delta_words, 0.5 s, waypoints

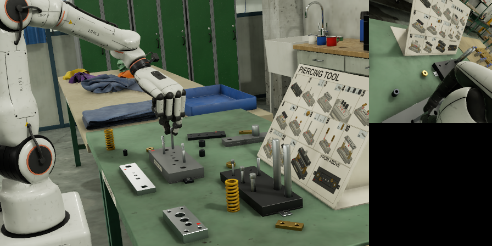R -70 363 1393, 0 100 -1, 79 -1 -62, 0, tips 21 52 176, 23 76 178, 9 64 89, -15 60 80, -31 59 72. Base. Camera 469, -2 24 97, 100 9 0

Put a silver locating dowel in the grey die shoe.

R down 9 away 1 tipaway 0t501510497i502491497m500499500r500500500l501500500 B500499500
